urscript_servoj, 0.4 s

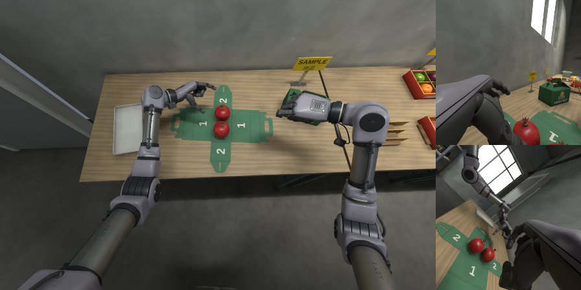R joints 22 27 109 84 -83 -58, 539 -209 216, 33 39 -86, 11 89 45, 13, tips 15 27 108, 23 66 110, 5 44 75, -11 40 67, -27 37 60. L joints 35 1 70 63 -67 -20, 658 69 130, -3 -75 -66, -86 35 -36, 64, tips 15 7 124, 25 -99 125, 5 -43 74, -11 -40 66, -27 -38 60. Torso joints 457. Base. Head 3 69. Camera 216 3 744, 36 2 -93, 5 -100 0
servoj([0.3868, 0.4752, 1.8945, 1.4625, -1.4483, -1.0192]) # right
rq_move(221) # right
set_thumb([0.015, 0.027, 0.108]) # right
set_index([0.023, 0.066, 0.110]) # right
set_middle([0.005, 0.044, 0.075]) # right
set_ring([-0.011, 0.040, 0.067]) # right
set_little([-0.027, 0.037, 0.060]) # right
servoj([0.6085, 0.0181, 1.2234, 1.1036, -1.1686, -0.3531]) # left
rq_move(86) # left
set_thumb([0.015, 0.007, 0.124]) # left
set_index([0.025, -0.099, 0.125]) # left
set_middle([0.005, -0.043, 0.074]) # left
set_ring([-0.011, -0.040, 0.066]) # left
set_little([-0.027, -0.038, 0.060]) # left
set_torso([0.457])
set_base([0.000, 0.000, 0.0000])
set_head([0.0505, 1.1998])

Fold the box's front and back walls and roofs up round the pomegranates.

servoj([0.4290, 0.3858, 1.8249, 1.3238, -1.5959, -1.0794]) # right
rq_move(222) # right
set_index([0.022, 0.066, 0.110]) # right
set_ring([-0.011, 0.040, 0.066]) # right
set_little([-0.027, 0.037, 0.059]) # right
servoj([0.6934, 0.0352, 1.1734, 1.0526, -1.3425, -0.5318]) # left
rq_move(157) # left
set_thumb([0.015, -0.013, 0.112]) # left
set_index([0.024, -0.082, 0.115]) # left
set_middle([0.005, -0.043, 0.075]) # left
set_base([0.000, 0.000, 0.0001])
